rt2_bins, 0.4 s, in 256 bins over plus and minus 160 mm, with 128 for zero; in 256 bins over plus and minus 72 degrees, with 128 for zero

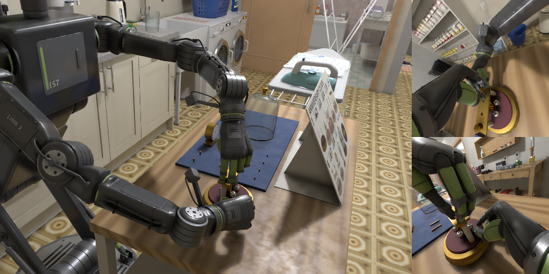R 635 -9 44, -26 80 -54, 88 43 21, 0, tips 17 38 124, 16 57 126, 6 44 75, -10 40 66, -21 39 59. L 601 -13 116, 1 1 -100, -49 87 0, 8, tips 16 -34 124, 24 -58 125, 6 -57 125, -10 -40 62, -21 -39 56. Base. Camera 814 -677 596, -34 81 -47, 91 41 6

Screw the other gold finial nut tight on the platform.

0 128 128 128 128 128 128 230 128 128 128 128 128 128 128 128 128 128 128 128 128 128 128 129 128 128 129 129 77 255 127 127 127 127 129 127 128 128 128 128 128 126 128 128 127 128 128 128
